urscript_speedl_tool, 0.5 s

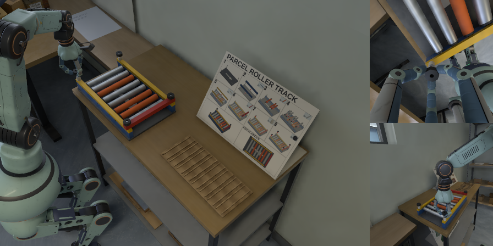R -465 999 1185, 2 100 1, -36 2 -93, 24, tips 0 -20 146, 18 10 146, -17 10 146. Base. Camera 1108, 0 75 66, 100 0 0

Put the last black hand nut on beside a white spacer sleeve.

speedl(in_tool([-0.001, -0.001, 0.004, -0.01, 0.01, 0.00]), a=5)
rq_move(239)
set_thumb([0.000, 0.000, 0.000])
set_index([0.000, 0.000, 0.000])
set_middle([0.000, 0.000, 0.000])
set_base([0.000, 0.000, 0.000])
